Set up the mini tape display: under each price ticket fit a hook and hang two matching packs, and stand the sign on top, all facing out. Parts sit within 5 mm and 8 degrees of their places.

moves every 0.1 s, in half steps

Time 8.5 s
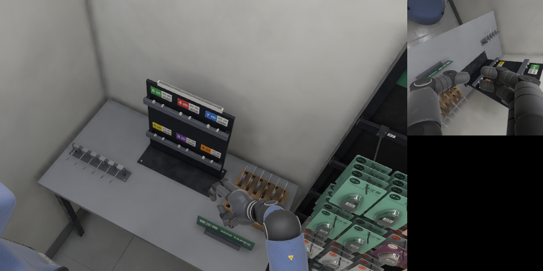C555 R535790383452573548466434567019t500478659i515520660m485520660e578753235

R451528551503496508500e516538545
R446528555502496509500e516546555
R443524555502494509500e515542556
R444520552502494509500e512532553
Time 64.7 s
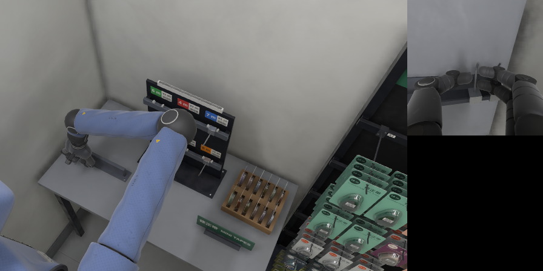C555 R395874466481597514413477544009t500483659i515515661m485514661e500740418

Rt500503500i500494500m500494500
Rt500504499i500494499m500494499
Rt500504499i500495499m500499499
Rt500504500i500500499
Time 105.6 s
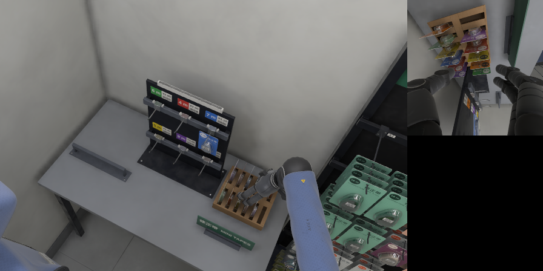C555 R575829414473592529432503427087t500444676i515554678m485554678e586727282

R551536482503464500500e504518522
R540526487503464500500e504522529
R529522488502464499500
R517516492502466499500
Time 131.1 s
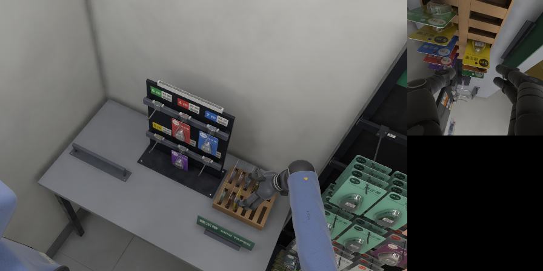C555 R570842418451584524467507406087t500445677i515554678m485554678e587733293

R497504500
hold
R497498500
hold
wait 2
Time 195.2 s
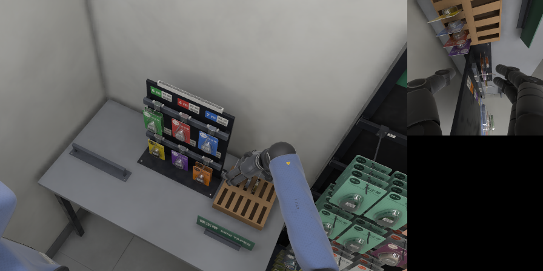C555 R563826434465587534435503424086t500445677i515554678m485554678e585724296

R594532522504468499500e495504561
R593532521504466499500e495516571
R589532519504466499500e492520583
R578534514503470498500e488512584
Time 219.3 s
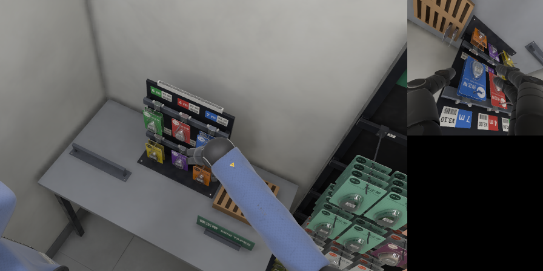C555 R531798431500584554401508489086t500445676i515554678m485554678e583714294

R523516498501464502500
R527520502501464502500
R529522506500464500500e507528470
R532524506500464500500e504522482
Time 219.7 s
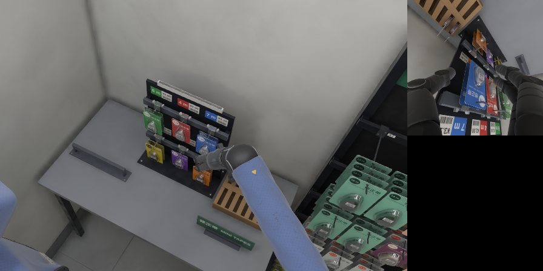C555 R537803432485584552408507462087t500445676i515554678m485554678e585721286

R534526509500464500500e506524488
R538530511500464500500e504520502
R542532516500464500500e504514512
R543536518502464499500e502512523
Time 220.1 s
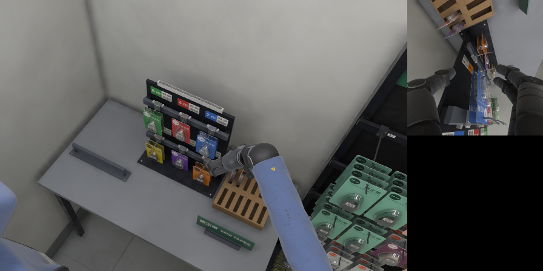C555 R546811435471584545422507438087t500445676i515554678m485554678e585724287

R547542520502464499500e500506537
R554544522500464500500
R556548525500466500500
R560552527502466499500
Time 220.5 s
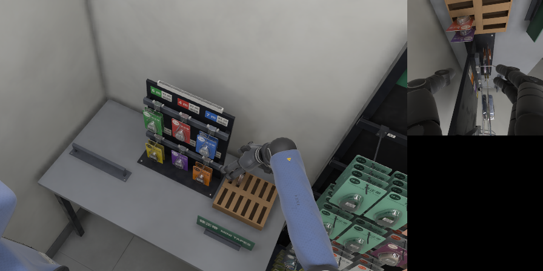C555 R558822440459584536442507419087t500445676i515554678m485554678e585725298

R564558529500466497500
R566558531500466497500
R560556527500472497500
R550550523500478497500
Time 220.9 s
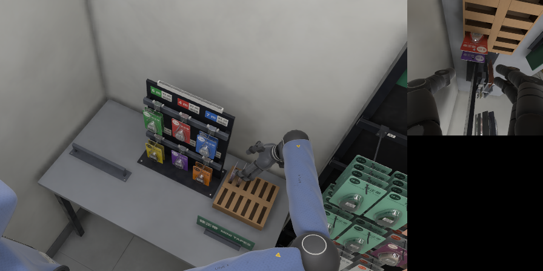C555 R572836446452584525463507407087t500445676i515554678m485554678e583726317

R527540512500488497500e492530553
R507532502500496497500e499536526
R499520498e500522513
R497508500
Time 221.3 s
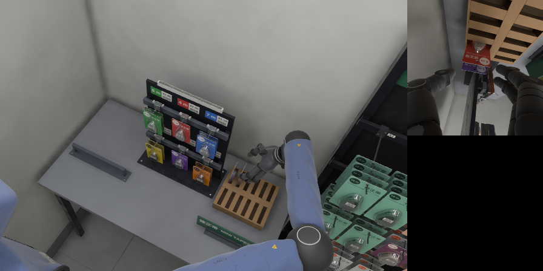C555 R575843447452584523467507406087t500445676i515554678m485554678e582731324

hold
R496498501500500500500
hold
hold
hold
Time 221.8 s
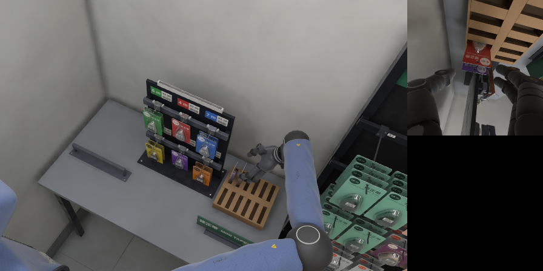C555 R575843447452584523467507406087t500445676i515554678m485554678e582731324

hold
hold
R499496498
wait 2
R496496498
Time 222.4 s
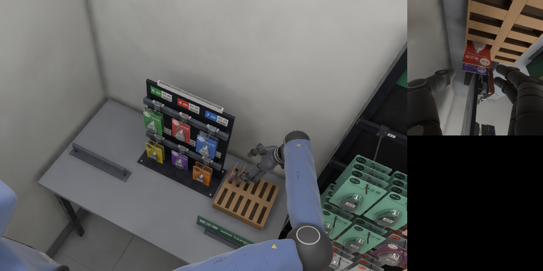C555 R575843447452584523467507406087t500445676i515554678m485554678e582731324

hold
R497498500
R497510500
R499522498
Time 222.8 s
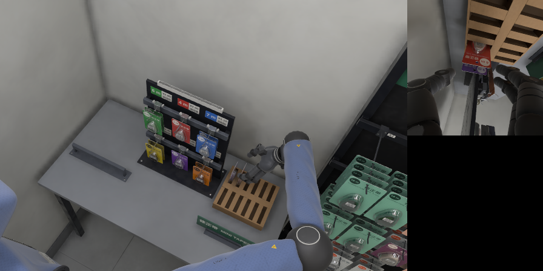C555 R575844447452584523467507406087t500445676i515554678m485554678e582732324

R499536498
R496542498
R496538498
R497528500
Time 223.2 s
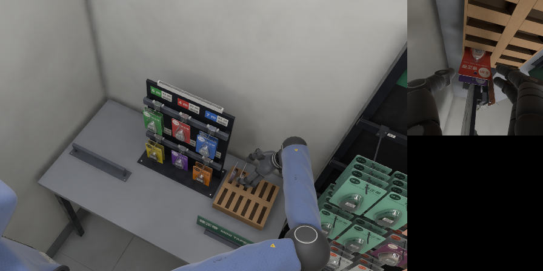C555 R575853447451584523467507406087t500445676i515554678m485554678e582736326

R497516500
R497508500
R499504498
hold
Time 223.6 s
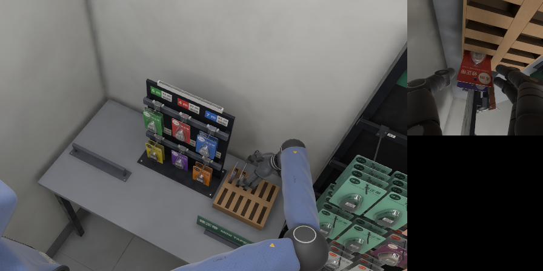C555 R575857447452584523467507406087t500445676i515554678m485554678e582738327

hold
hold
R496498498
R497500500t500504500i500496500m500495500
R499500498t500505500i500495500
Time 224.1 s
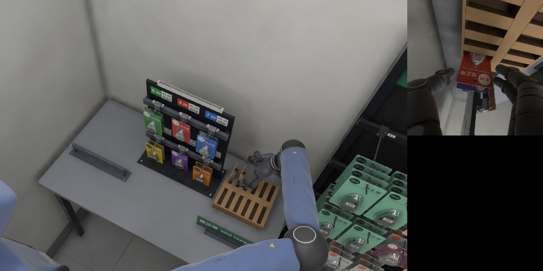C555 R575857447452584523467507406083t500447676i515552678m485552678e582738327

Rt500505500i500495500m500495500
Rt500505499i500495500m500495499
Rt500504498i500495498m500496498
Rt500503500i500498500m500498500
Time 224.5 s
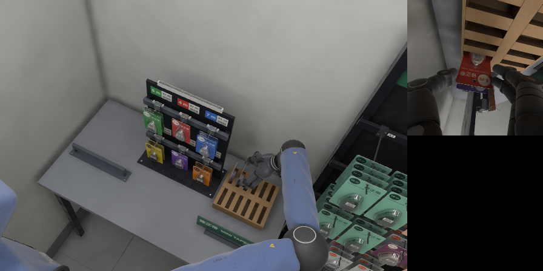C555 R575857447452584523467507406073t500451675i515546677m485548677e582739327

R497496500i500499500m500498501
Rt500505499i500497500m500495499
Rt500505499m500494499
hold
hold
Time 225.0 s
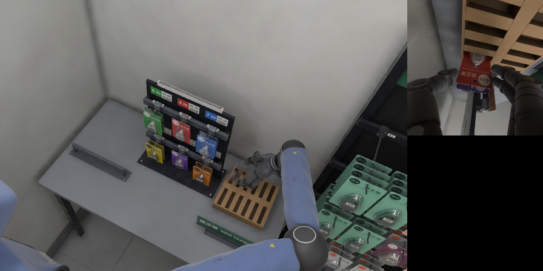C555 R575857447452584523467507406070t500453675i515544677m485548677e582739327

R497486500
R497472500
R498458497
R498446497
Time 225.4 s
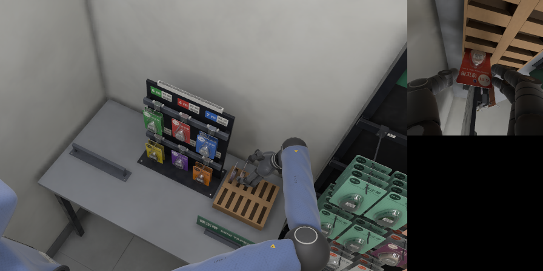C555 R575853447452584524467507406070t500453675i515543677m485548677e582736325

R497438500
R494434499
R490424490500506500500e500470480
R485418476500512500500e505466454
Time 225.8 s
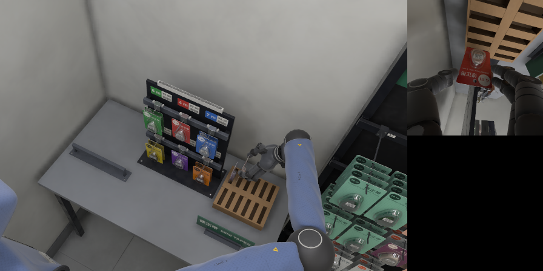C555 R575840447452584524466508406070t500453675i515543677m485548677e582729321

R475414459500520500500e513480418
R463416447498530501500e517496395
R446426448500534503500e514508392
R432440456501534502500e509514406
